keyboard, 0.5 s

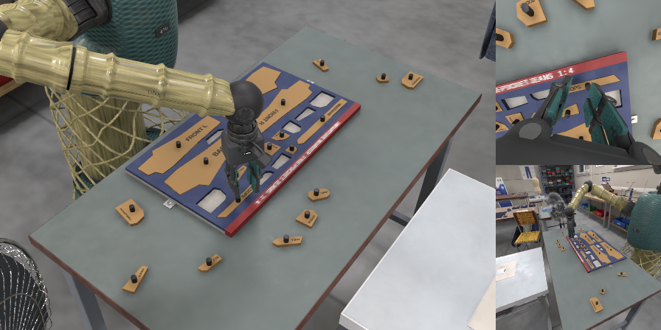R -16 941 888, 0 100 0, -94 0 -35, 32. Base. Camera 996, 0 71 71, 100 1 0

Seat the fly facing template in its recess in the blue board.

> a42 s126
